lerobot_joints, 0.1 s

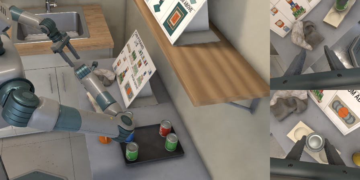R joints 59 13 -80 120 -144 95 66, 519 87 91, 43 24 -87, 49 -87 0, 57. L joints 37 85 -50 137 -114 55 4, 474 353 150, 44 -28 -86, -74 -65 -17, 60. Torso joints 776. Base. Camera 7 -1086 1225, 40 64 -65, 87 -49 6
{"right_j1.pos": 58.6, "right_j2.pos": 13.0, "right_j3.pos": -79.9, "right_j4.pos": 120.1, "right_j5.pos": -144.3, "right_j6.pos": 95.4, "right_j7.pos": 65.8, "right_grip.pos": 45, "left_j1.pos": 37.1, "left_j2.pos": 84.9, "left_j3.pos": -50.0, "left_j4.pos": 137.3, "left_j5.pos": -114.4, "left_j6.pos": 55.4, "left_j7.pos": 4.2, "left_grip.pos": 47, "t1.pos": 776.2, "forward.pos": 0.0, "left.pos": 0.0, "turn_left.pos": 0.0}

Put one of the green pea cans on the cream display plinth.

{"right_j1.pos": 57.8, "right_j2.pos": 13.2, "right_j3.pos": -80.6, "right_j4.pos": 119.6, "right_j5.pos": -145.4, "right_j6.pos": 94.5, "right_j7.pos": 65.6, "right_grip.pos": 37, "left_j1.pos": 37.1, "left_j2.pos": 84.9, "left_j3.pos": -50.0, "left_j4.pos": 137.4, "left_j5.pos": -114.4, "left_j6.pos": 55.3, "left_j7.pos": 4.3, "left_grip.pos": 47, "t1.pos": 776.3, "forward.pos": 0.0, "left.pos": 0.0, "turn_left.pos": 0.0}
